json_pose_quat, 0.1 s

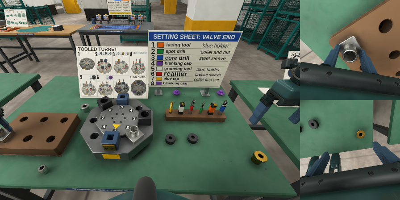R 352 -370 225, 0 0 -100, 0 -100 0, 110. L 433 578 84, 0 0 -100, 67 -74 0, 50. Base. Head -2 40. Camera 114 -3 506, 76 -2 -64, -3 -100 0
{"right": {"position": [0.352, -0.370, 0.225], "rotation": [0.000, -1.000, 0.000, 0.000], "gripper": 0.110}, "left": {"position": [0.433, 0.578, 0.084], "rotation": [0.000, -0.933, -0.359, -0.001], "gripper": 0.050}, "base": [0.000, 0.000, 0.000], "head": [-0.030, 0.701]}

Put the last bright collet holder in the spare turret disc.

{"left": {"gripper": 0.010}}
